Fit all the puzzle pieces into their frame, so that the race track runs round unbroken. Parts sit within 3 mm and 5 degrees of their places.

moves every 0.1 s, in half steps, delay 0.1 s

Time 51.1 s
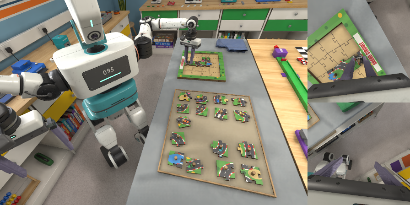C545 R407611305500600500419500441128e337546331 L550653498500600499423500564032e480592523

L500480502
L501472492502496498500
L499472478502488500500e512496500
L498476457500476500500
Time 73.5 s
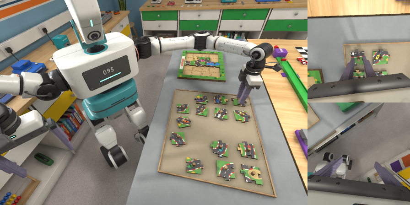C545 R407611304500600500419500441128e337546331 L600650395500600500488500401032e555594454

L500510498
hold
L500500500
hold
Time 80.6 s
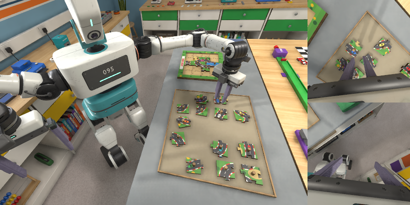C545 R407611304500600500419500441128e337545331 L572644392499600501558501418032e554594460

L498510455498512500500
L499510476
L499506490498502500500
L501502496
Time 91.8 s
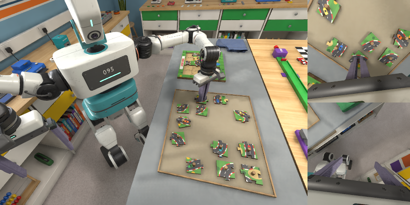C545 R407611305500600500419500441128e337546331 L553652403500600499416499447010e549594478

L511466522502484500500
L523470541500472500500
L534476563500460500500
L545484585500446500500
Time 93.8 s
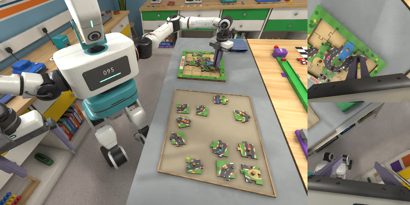C545 R407611305500600500419500441128e337546331 L591649474500600500557499418010e524588508

hold
hold
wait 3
L502502500500498500500
L502506500
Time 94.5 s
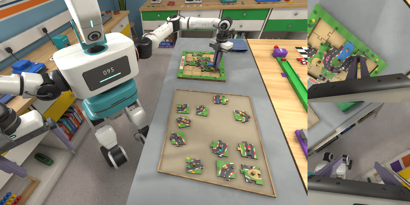C545 R407611305500600500419500441128e337546331 L591649474500600500557499418010e524588508

L500510500
L500512500
L500514500
L500510500
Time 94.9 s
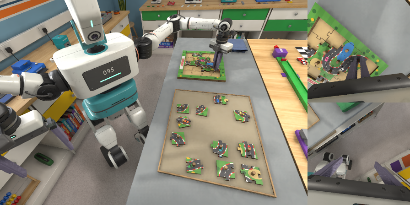C545 R407611305500600500419500441128e337546331 L591651474500600500558499418010e524588508

hold
hold
L500502500500500500522
hold
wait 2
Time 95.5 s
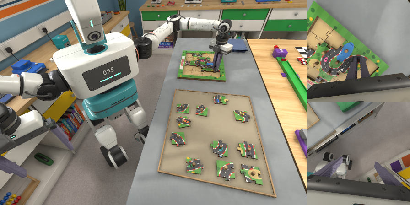C545 R407611304500600500419500441128e337546331 L591652474500600500558499418017e524588508

hold
hold
L500492500
L500480500502500500500
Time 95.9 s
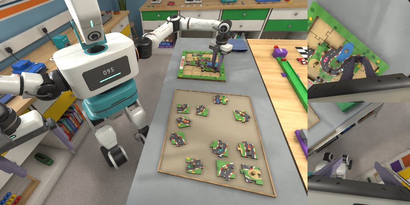C545 R407611305500600500419500441128e337546331 L591653474500600500558499418032e524588508

L497472494
L495472479
L493474459
L489480434
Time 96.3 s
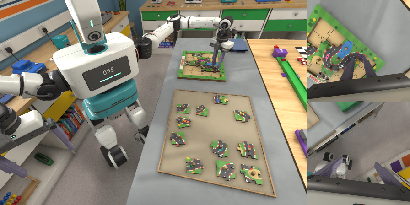C545 R407611305500600500419500441128e337546331 L590647471500600500558500418032e525587507

L483486415
L481492401
L480496392
L480498392
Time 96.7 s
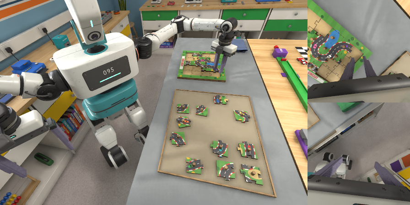C545 R407611305500600500419500441128e337546331 L587644451501600501558500418032e531588502

L480500392
L481500390
L478500392
L480500392e544512429
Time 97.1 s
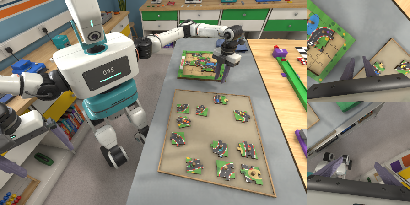C545 R407611305500600500419500441128e337546331 L582644427500600501558500418032e541591490

L481502399e540508431
L484506413e531506438
L487510434e521508452
L492510453e515502466
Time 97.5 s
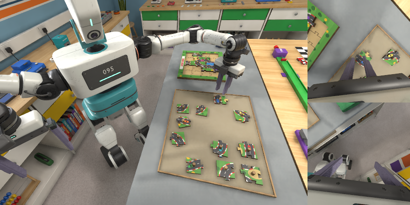C545 R407611304500600500419500441128e337545331 L578644407500600501558501418032e550593474

L496508471e507502479
L498506486
L499506494
hold
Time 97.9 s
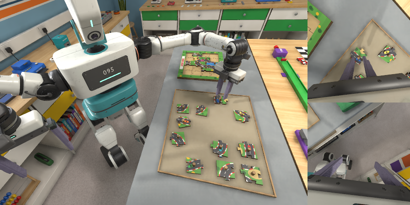C545 R407611305500600500419500441128e337546331 L577646400500600501558500418032e552594469

L500500500
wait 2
L502516502
L501532504500500502500
L501532504
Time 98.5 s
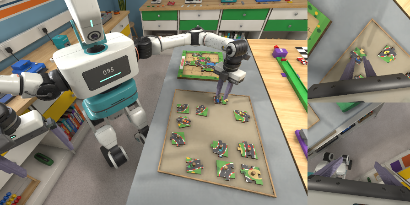C545 R407611304500600500419500441128e337546331 L577648400500600500558500418032e552595469

L500522502498500500468
hold
L500502500500500500500
hold
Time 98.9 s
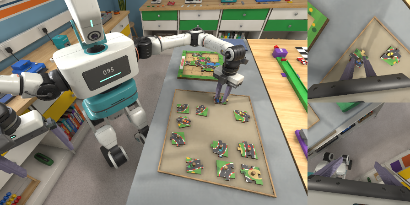C545 R407611305500600500419500441128e337546331 L577653400500600500558500418024e551595470

hold
hold
L500498500
L500486500
L500472502
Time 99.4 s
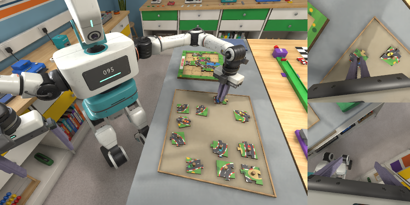C545 R407611305500600500419500441128e337546331 L577652401500600500558500418010e551595470

L495466509
L491464523
L484470544500502500500
L477476566
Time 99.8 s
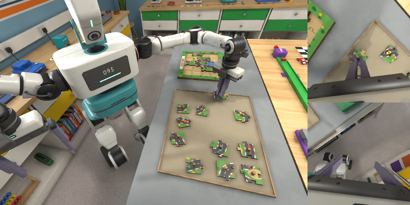C545 R407611304500600500419500441128e337546331 L576645404500600500558500418010e551594472

L470484587502502500500
L464492602502504502500
L461496608500504502500
L461498608500504502500
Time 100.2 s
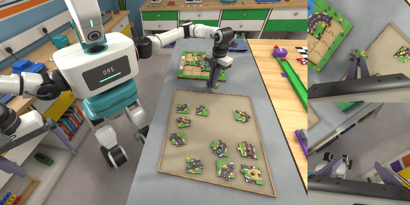C545 R407611304500600500419500441128e337546331 L569642424500600500555500417010e542591489

L461500606e416488583
L461500608502504502500e409496576
L461500608
L461500608502502500500
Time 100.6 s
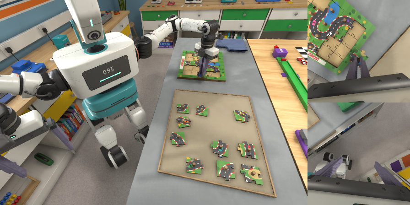C545 R407611305500600500419500441128e337545331 L560642449500600499553500415010e523588509

L461502606502504500500e393486548
L461502606e390482538
L467502594502502500500
L473506579500502500500
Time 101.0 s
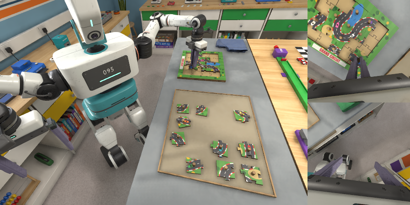C545 R407611305500600500419500442128e337546331 L552642472500600500551500414010e498586520

L480514560
L484520540502502500500
L493524521502502500500
L497524510
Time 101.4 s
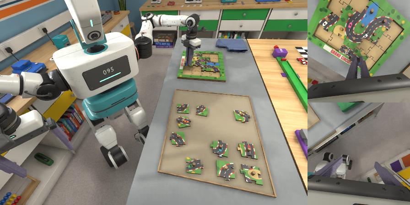C545 R407611305500600500419500442128e337546331 L548645483500600500550500413010e484586523

L499518504e496508501
L500512500e502512500
Le502508500
hold
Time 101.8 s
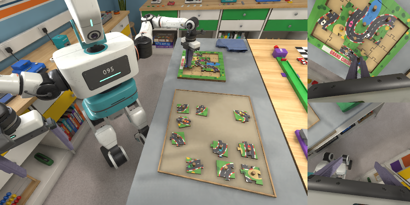C545 R407611305500600500419500441128e337545331 L547649485500600500550500413010e483588523

hold
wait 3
L502502500
L502506500500502500500
L500510500
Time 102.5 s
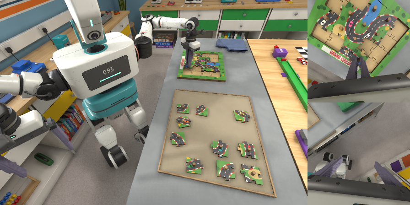C545 R407611305500600500419500441128e337545331 L547650485500600500550500413010e483588523

L500514500
L500516500
hold
hold
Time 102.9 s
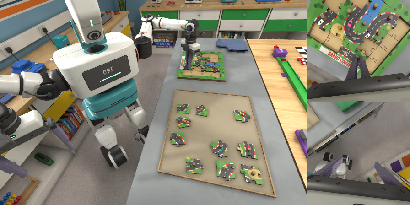C545 R407611304500600500419500441128e337545331 L547652485500600500549500413010e483589523

L500504500500500500522
hold
hold
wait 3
L500496500
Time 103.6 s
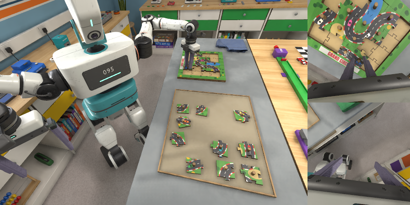C545 R407611305500600500419500441128e337546331 L547653485500600500549500413032e483589523

L500486500
L500474498
L500472486500506500500
L498474467500514500500
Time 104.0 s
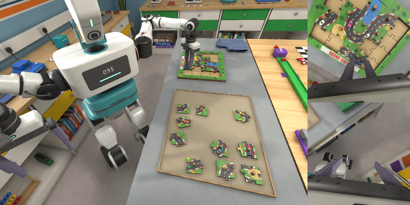C545 R407611305500600500419500441128e337545331 L548651485500600500549500413032e483588523

L500478441500526500500
L501484419500536500500e562500490
L501490401500544500500e579502484
L501494387500550500500e596504477
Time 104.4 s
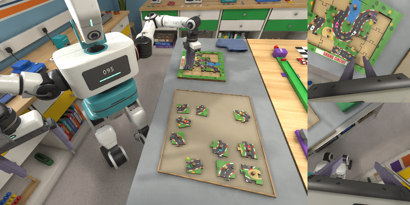C545 R407611305500600500419500441128e337545331 L547645472500600500532500405032e492586522

L500496383500552502500e608502464
L500498383498552502500e609506452
L495500384498552500500
L490500384498552500500
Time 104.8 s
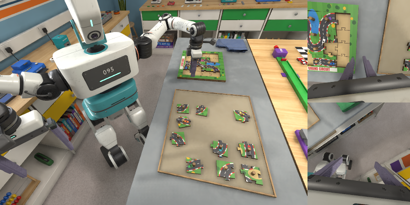C545 R407611305500600500419500441128e337546331 L547644447500600501492501400032e516587513

L479502386498552500500
L473500387498552500500
L465500388500552500500
L460500390500552500500
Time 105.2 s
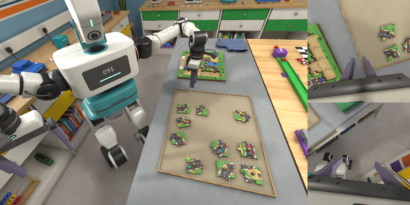C545 R407611304500600500419500441128e337545331 L544644424500600501458501409032e538590494

L458500391498552502500
L458500391498552502500e549512377
L460500390498552500500
L460500390498552500500
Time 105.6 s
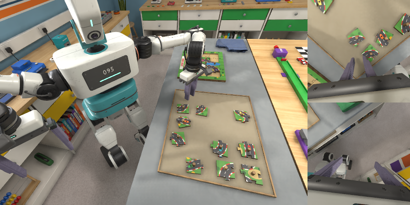C545 R407611305500600500419500441128e337546331 L534644397500600501422500437032e553594467

L458500391498552500500
L458500391498554500500e498494379
L458500389498554502500e489480386
L460500392498550500500
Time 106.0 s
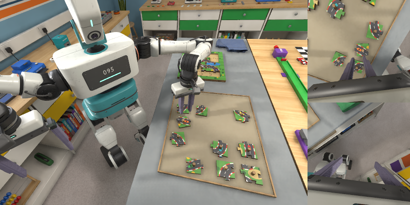C545 R407611304500600500419500441128e337545331 L525644372500600501403500474032e555595438

L465504404498544500500
L470508421498538502500
L480510443498528502500
L487512462498518500500
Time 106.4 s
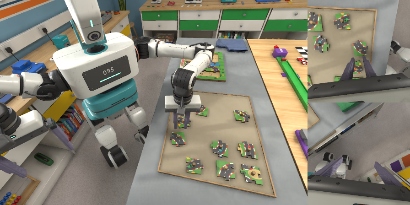C545 R407611304500600500419500441128e337546331 L517645351500600501400500509032e550593416

L493510477498510500500
L497506490498504500500
L499502496
hold
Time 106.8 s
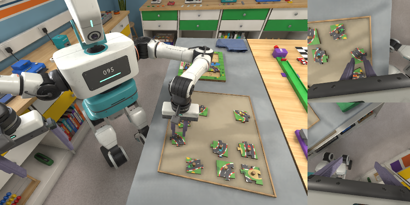C545 R407611304500600500419500441128e337546331 L515646345500600501402500518032e547594411

L500500500
hold
hold
L498516500
L498532502
